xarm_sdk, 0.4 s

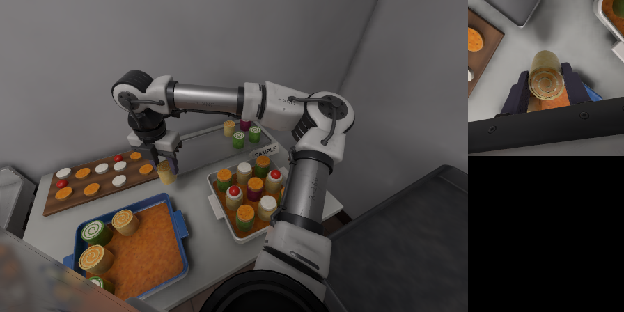R 490 334 121, 0 0 -100, 17 -99 0, 42. Base. Head 22 45. Camera 245 30 510, 66 26 -71, 37 -93 0
arm.set_servo_cartesian([490.4, 333.9, 120.8, 179.9, 0.0, 9.6])
arm.set_gripper_position(326)
base.move(0.0, 0.0, 0.0)
head.move(22.0, 45.0)

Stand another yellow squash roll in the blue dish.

arm.set_servo_cartesian([388.6, 309.7, 121.5, 179.9, 0.5, 9.6])
arm.set_gripper_position(305)
base.move(-0.1, 0.0, 0.0)
